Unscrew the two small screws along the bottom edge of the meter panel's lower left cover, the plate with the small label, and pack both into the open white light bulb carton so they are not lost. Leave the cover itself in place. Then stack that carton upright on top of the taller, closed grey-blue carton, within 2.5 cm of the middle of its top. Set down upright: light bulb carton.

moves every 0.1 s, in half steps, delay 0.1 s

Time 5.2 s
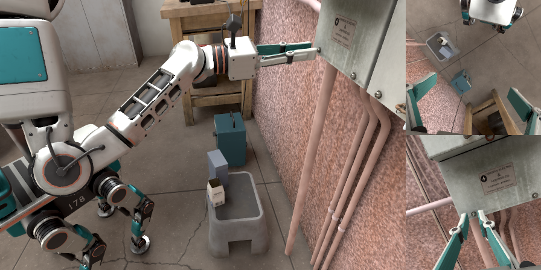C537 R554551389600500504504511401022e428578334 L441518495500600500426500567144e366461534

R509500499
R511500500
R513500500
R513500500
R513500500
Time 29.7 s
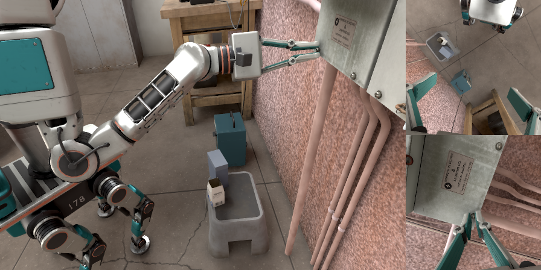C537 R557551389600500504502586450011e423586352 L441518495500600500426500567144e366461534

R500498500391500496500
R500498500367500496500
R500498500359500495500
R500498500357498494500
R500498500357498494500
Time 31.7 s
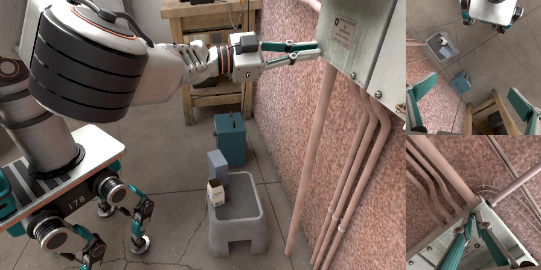C537 R557551389600500504496462593011e471521311 L441518495500600500426500567144e366461534

R496500500468500501500
hold
hold
R500500500500500500500
hold
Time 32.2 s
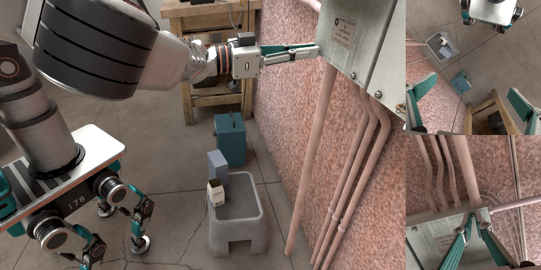C537 R556551389600500504496494600011e473517312 L441519495500600500426500567144e366461534

hold
R485502499
R471508504502498501500e495502496
R459528519505492510500
R462552539508484520500
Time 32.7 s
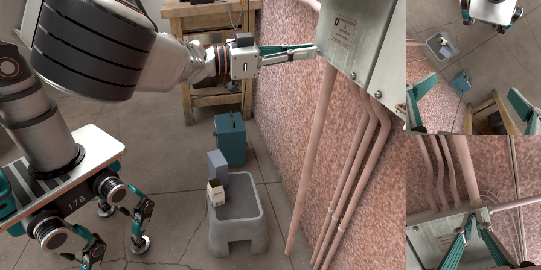C537 R555551390600500504496494600011e472517311 L441518495500600500426500567144e366461534

R477582568511472534500
R493604589512460543500
R494616602512448547500
R486618608511440547500
R470614606508434541500
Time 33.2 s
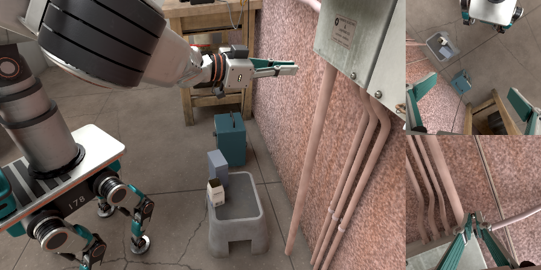C537 R550567403595520525478485596011e476514313 L441518495500600500426500567144e366461534

R458606604507430534500e528474523
R452596589501434526500e523490523
R452584574498438518500e503526510
R448578566494440511500
R436584564489434502500
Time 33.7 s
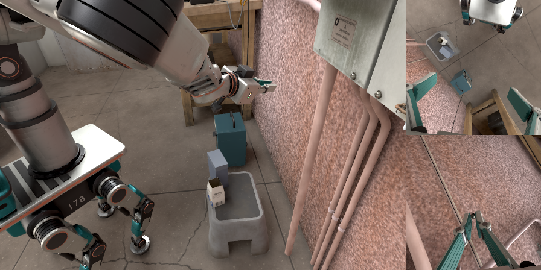C537 R542588423568537563443473577011e479512317 L441518495500600500426500567144e366461534

R422596567481426495500
R411612561470422489500
R408622554460422481500
R413618538454432479500
R425606524452442480500e552496551
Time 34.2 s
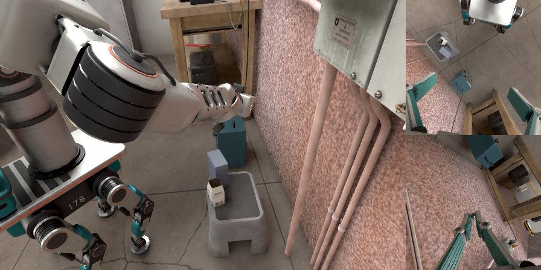C537 R527608435532547582411485543011e471536317 L441518495500600500426500567144e366461534

R437598509447452481500e555484548
R440600495440454482500
R440606489432456481500
R443606481427458484500
R447602476426462488500
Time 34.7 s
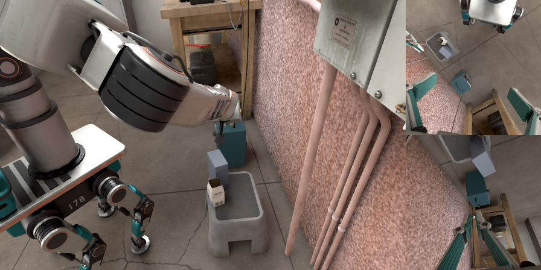C537 R512630438511574567401508507011e478539327 L441518495500600500426500567144e366461534

R447594470424468493500
R449584466426472498500
R452570468431478502500
R457556471443482505500
R463542478455486507500
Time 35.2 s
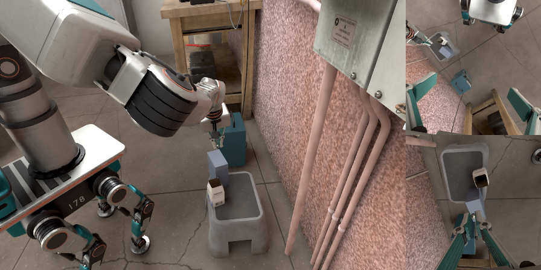C537 R501650432504597523403509478011e479551343 L441518495500600500426500567144e366461534

R472530483466490505500
R484516490
R493508495491498501500
hold
hold
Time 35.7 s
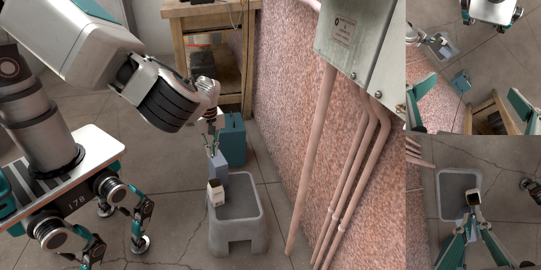C537 R496656429501600500405501470011e479557353 L441518495500600500426500567144e366461534

R499500502
hold
hold
R498502499 L500502500
R497514497499500502500e500512500 L502516501e501504503
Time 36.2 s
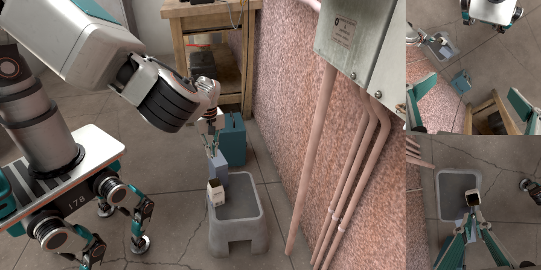C537 R496656429501600500405501470011e479557353 L441518495500600500426500567144e366461534

R494534493e504528500 L501534503497500501500e504516506
R493556491497500503500e508544501 L501556503e508532514
R493570491e510554502 L503572503497500503500e512546519
R496568494497500501500e512556502 L503570503e515550523
R495564496e513554500 L502566501e516552525
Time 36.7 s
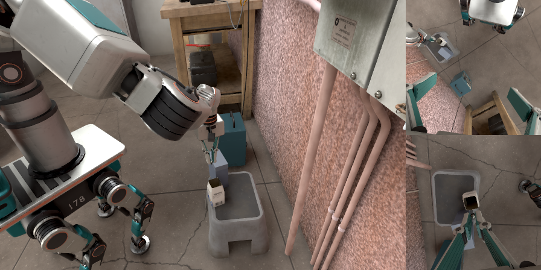C537 R495664428499600499405499470011e480563353 L441527495499600499426500567144e367465536

R499558497e513552499 L502558501e516550525
R500556500e513550499 L500556500e516550527
R502552501e516548497 L500550500e516546527
R501548503e518548498 L498548499e516546527
R504544506e520546497 L498542499e516544525
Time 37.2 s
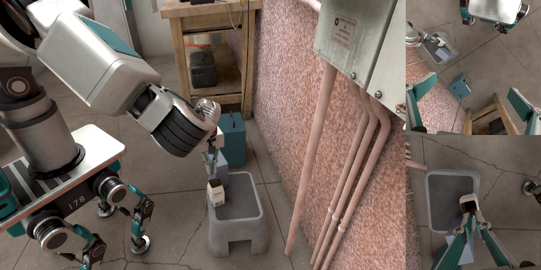C537 R494677427499600498405498470011e483574353 L441540495499600498426500567144e371476541

R507534509503500499500e523542496 L498532499503500499500e515538523
R512516513503500497500e521528495 L497512497503500497500
R511502510503500497500 L497500497
R508494507 L497494497
hold
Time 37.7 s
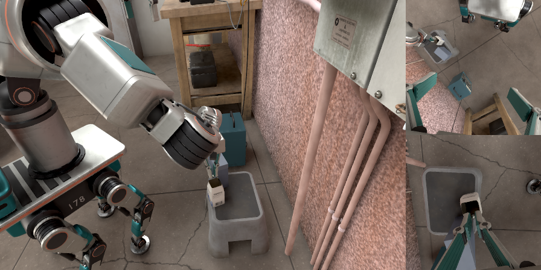C537 R496683429500600500405500470011e487582353 L441545495500600500426500567144e373483545

hold
hold
hold
R501516498
R501532498500498500500
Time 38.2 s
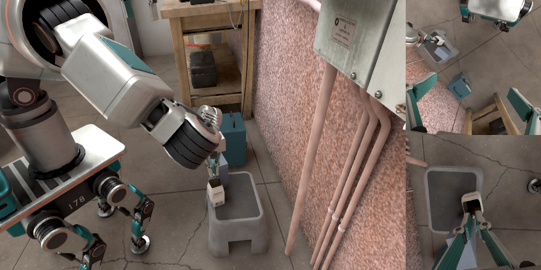C537 R496682429500600500405500470011e487582353 L441545495500600500426500567144e373483545

R501554496
R503566497502498501500
R501568498
R501560498
R498546499
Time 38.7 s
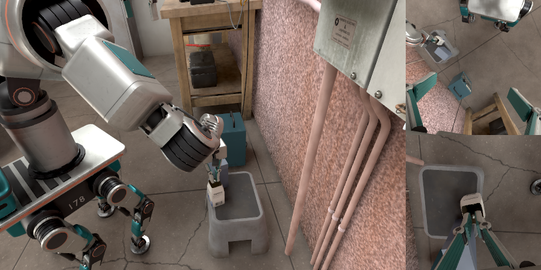C537 R497692429500600500405500469011e484586355 L441545495500600500426500567144e373483545

R501532498
R498518499
hold
hold
hold
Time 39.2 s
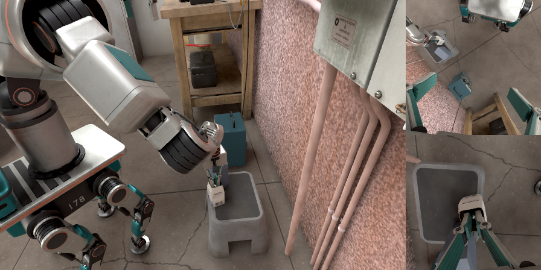C537 R496699429500600501405500469011e482590357 L441545495500600500426500567144e373483545

R500502500500500500510
R500502500500500500507
hold
hold
hold
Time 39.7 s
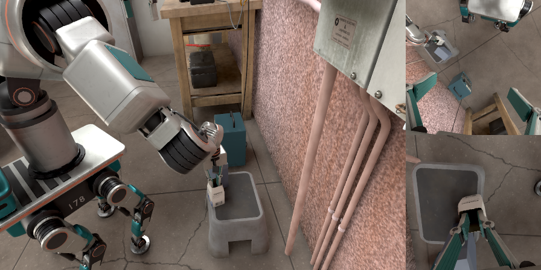C537 R496699429500600501405500469018e482590358 L441545495500600500426500567144e373483545

hold
R501498498
R501492498
R501482498
R500470500
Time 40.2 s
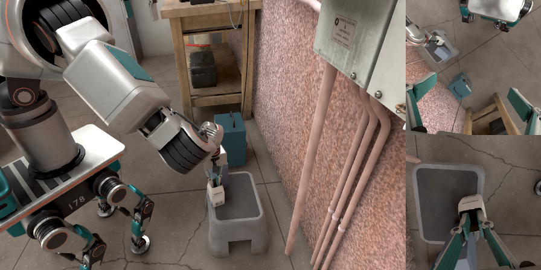C537 R496699428500600501405500469018e482589357 L441545495500600500426500567144e373483545

R499460502
R499460502
R500466500
R500478500
hold
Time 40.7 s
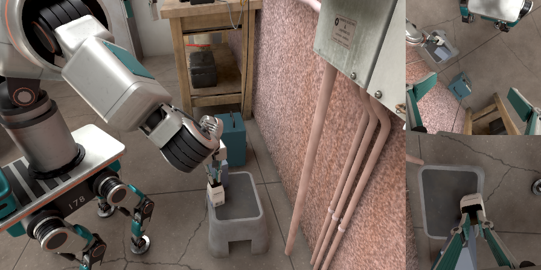C537 R497691429500600501405500469018e484586355 L441545495500600500426500567144e373483545

hold
hold
hold
R503492503e499494502 L498492499503500499500e493482491
R507474509501500498500e499480504 L499472497e484458479
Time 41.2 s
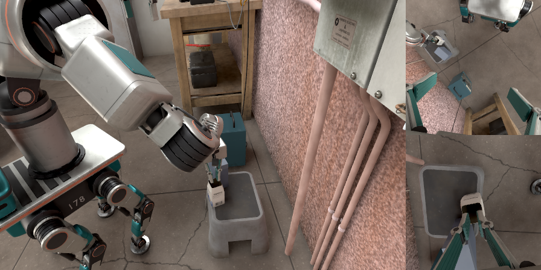C537 R496690429500600501405500469018e485585354 L441545495500600500426500567144e373483545

R511456510e496462505 L497454497503500497500e476436468
R504450506e492454504 L497448497e474434467
R494466493e489460502 L500466500500500500500e482452474
R486490486497500503500 L502492505497500503500e493480489
R489504490 L504506506
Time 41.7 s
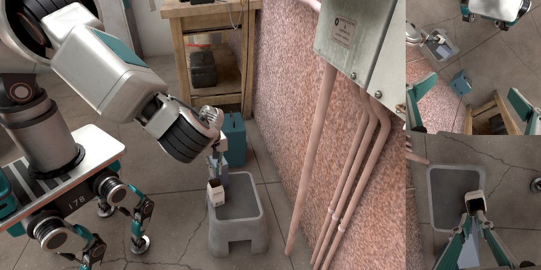C537 R498682430501600501405502469018e484578355 L440537494502600502426500567144e369472540

R494506493
hold
hold
hold
hold
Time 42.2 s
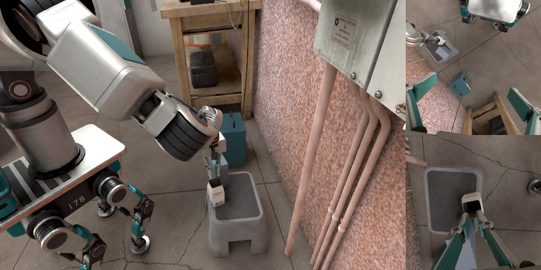C537 R496683428500600500405500469018e483578355 L441537495500600500426500567144e369471539

R505476487500500500505
R510450472503500499500
R519412449504502495500
R523388432505502493500
R529372421506504489500
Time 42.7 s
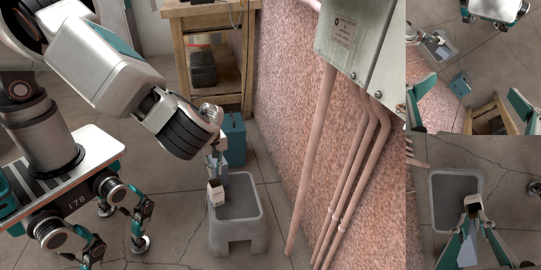C537 R498676425501600501405501469023e485572350 L441537495500600500426500567144e369471539

R535368415507504488500
R541370413509506482500
R551370414510508478500
R559372415511512470500
R565372417512514466500
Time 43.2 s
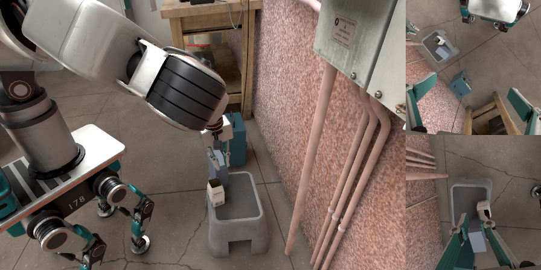C537 R506649408513599507405514473023e491540332 L441537495500600500426500567144e369471539

R568374420514516461500e491292495
R571374424516518457500e472316494
R574374425517520453500
R579374425518522451500
R581374423519524447500
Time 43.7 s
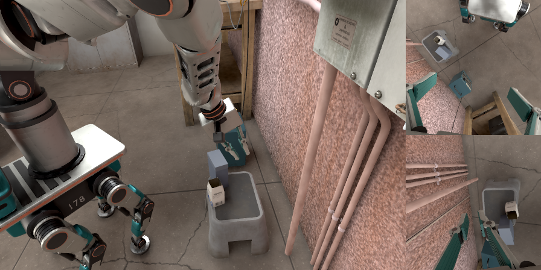C537 R520623391541590514411543487023e489498329 L441537495500600500426500567144e369471539

R583374424520524446500
R581374423521524442500
R580372423520524441500
R571368424518522439500
R564364423516522438500
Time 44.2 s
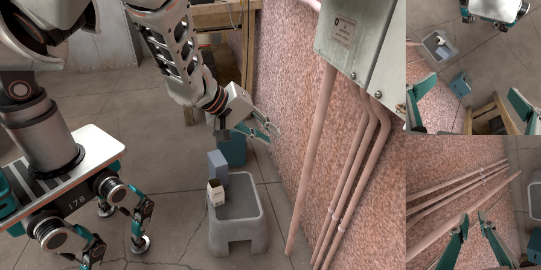C537 R537596375574565515433574510023e474483321 L441537495500600500426500567144e369471539

R551358425517520436500
R541354428516518433500
R529356434516516433500
R524366441513514436500
R529394455510512450500
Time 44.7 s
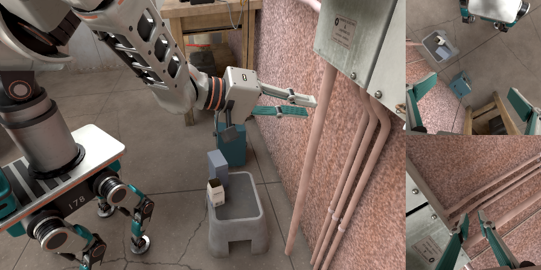C537 R548567360597524509474593527023e459482312 L441537495500600500426500567144e369471539

R541424468506508466500
R544456484502504482500
R539478493
R524492498
hold
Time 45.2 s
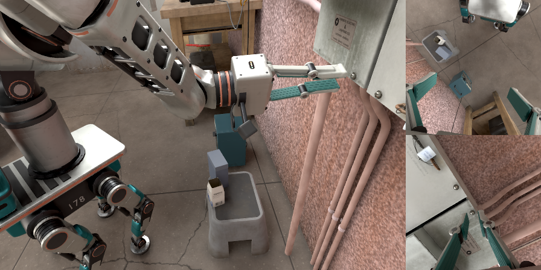C537 R555552353600501505498595532023e456486309 L441537495500600500426500567144e369471539

hold
hold
hold
R502500501
R506500500
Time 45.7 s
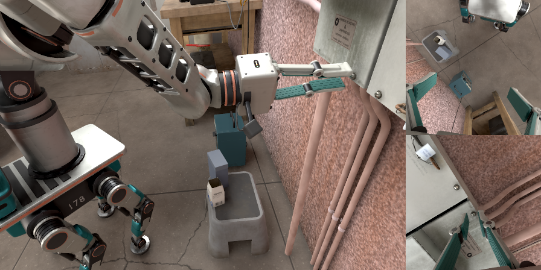C537 R556551353600500505498595532023e456486309 L441537495500600500426500567144e369471539

R511500500
R513500499
R513502500
R511500500
R511500500
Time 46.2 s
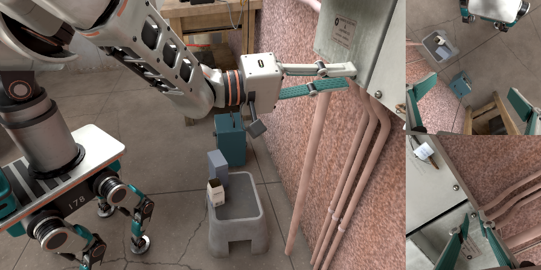C537 R558551353600500505498595532023e457487309 L441537495500600500426500567144e369471539

R511500500
R513500500
R513500500
R513500500
R500500500
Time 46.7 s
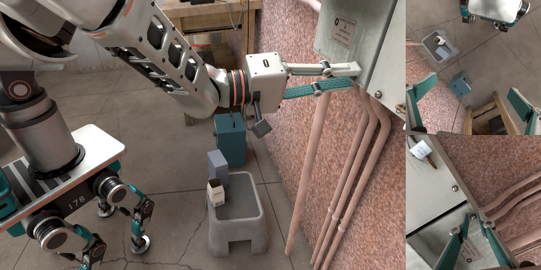C537 R560551353600500505498595532023e458487310 L441537495500600500426500567144e369471539

hold
hold
hold
hold
hold
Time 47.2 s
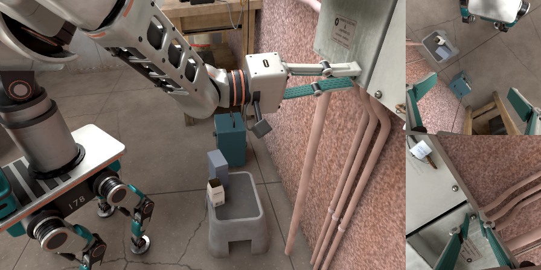C537 R560551353600500505498595532023e458487310 L441537495500600500426500567144e369471539

R499500502
R497500501500500500478
hold
hold
hold
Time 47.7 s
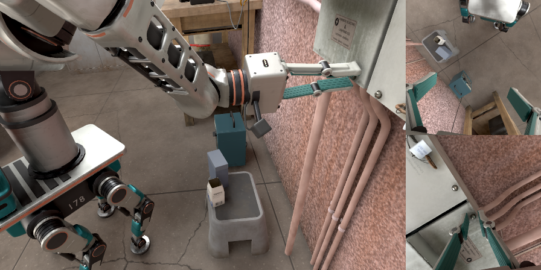C537 R560551353600500504498595532021e458487309 L441537495500600500426500567144e369471539

R500500500
hold
R500500500494500500500
R500500500456500499500
R500500500412500495500
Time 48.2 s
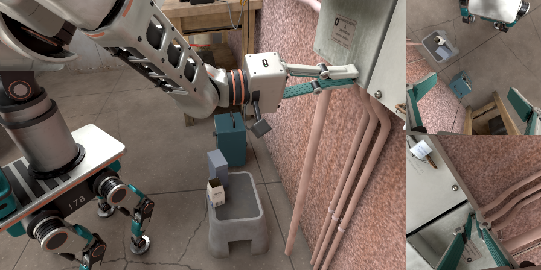C537 R560551353600500505498595532011e458487310 L441537495500600500426500567144e369471539

R500500500378500496500
R500500500365500495500
R500500500363500495500
R500500500362500494500
R500500500362500494500e549462558
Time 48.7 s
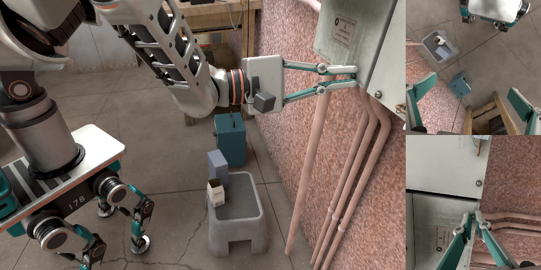C537 R560551353600500504502590456011e465480317 L441537495500600500426500567144e369471539

R500500500361500496500
R500500500361500496500
R500500500361500496500
R500500500363500496500
R500500500363500496500
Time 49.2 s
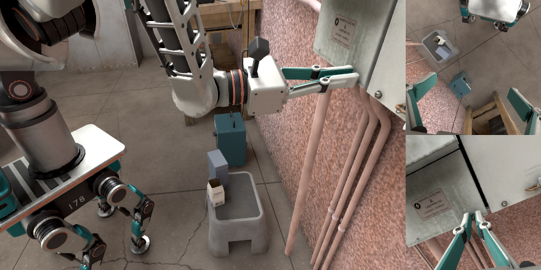C537 R560551353600500504504511401011e474472329 L441537495500600500426500567144e369471539

R500500500363500496500e548478577
R500500500361500496500
R500500500361498496500
R500500500369498497510
R500500500407500498508
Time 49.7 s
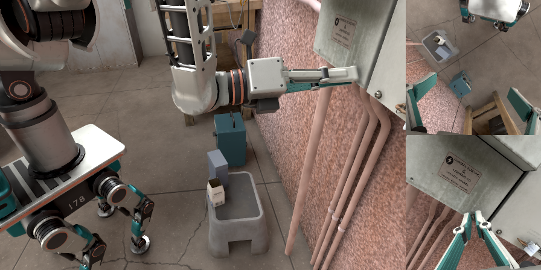C537 R560551353600500504502423437011e484468345 L441537495500600500426500567144e369471539

R500500500449500498500e518498537
hold
R500500500504500500500
R500500500546500502500
R500500500590500503500
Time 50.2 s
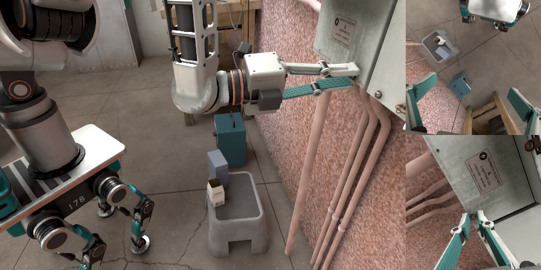C537 R560551353600500504501404473019e488467353 L441537495500600500426500567144e369471539

R498500499626500504500e457508420
R498502499639500504500
R500502500643500506500
R500502500643500506500
R500500500643500506500
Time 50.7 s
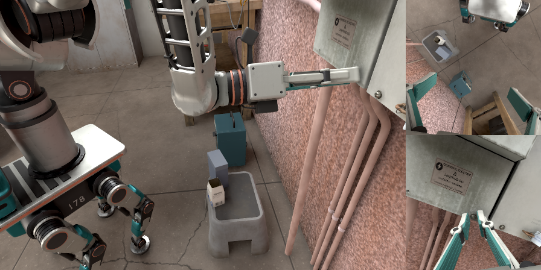C537 R560551353600500504503453412019e480469338 L441537495500600500426500567144e369471539

R499498502641500505500e454528434
R499500502641500505500
R500500500643500506500
R500500500643500506500
R500500500644500504500
